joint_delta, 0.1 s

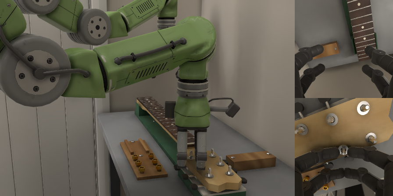R joints -20 -27 51 76 136 126 -96, 394 -81 912, 0 0 -100, -31 -95 0, 10, tips 18 -13 131, 18 13 131, -18 6 129, -18 -6 129. L joints 28 3 46 65 119 149 76, 482 412 1014, 0 0 -100, -97 26 0, 66, tips 19 41 146, 18 -41 146, -18 -41 146, -18 41 146. Torso joints 844. Base. Camera 159 -706 1222, 22 94 -24, 97 -23 0

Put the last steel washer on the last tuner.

R500503490499508487508490t500504498i500494497m500497498r500503498 L500500500500500500500501t500500500i500499500m500499500r500501500 B500500500
